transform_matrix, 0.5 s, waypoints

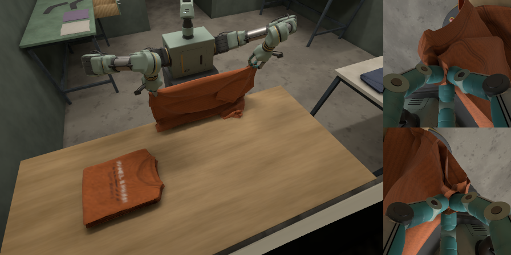R 296 -287 275, -41 0 -91, -91 0 41, 3, tips 0 -6 146, 8 6 146, -9 7 147. L 295 293 274, -41 0 -91, 91 0 -41, 3, tips 0 8 146, 9 -7 146, -8 -5 146. Base. Camera 1034 -345 893, -58 20 -79, 35 94 -2
right matrix: 0.003 -0.911 -0.412 0.296 -1.000 -0.003 -0.002 -0.287 0.001 0.412 -0.911 0.275; gripper: 0.003; thumb: 0.000 -0.006 0.146; index: 0.008 0.006 0.146; middle: -0.009 0.007 0.147
left matrix: -0.002 0.912 -0.410 0.295 1.000 0.002 0.001 0.293 0.002 -0.410 -0.912 0.274; gripper: 0.003; thumb: 0.000 0.008 0.146; index: 0.009 -0.007 0.146; middle: -0.008 -0.005 0.146
base: 0.000 0.000 0.000

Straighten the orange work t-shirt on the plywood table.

right matrix: 0.003 -0.883 -0.469 0.285 -1.000 -0.004 0.000 -0.287 -0.002 0.469 -0.883 0.276; gripper: 0.037; thumb: 0.000 0.023 0.126; index: -0.023 -0.014 0.116; middle: 0.025 -0.015 0.115
left matrix: -0.002 0.884 -0.468 0.284 1.000 0.003 0.002 0.293 0.004 -0.467 -0.884 0.276; gripper: 0.034; thumb: 0.000 -0.020 0.126; index: -0.024 0.013 0.116; middle: 0.025 0.014 0.116
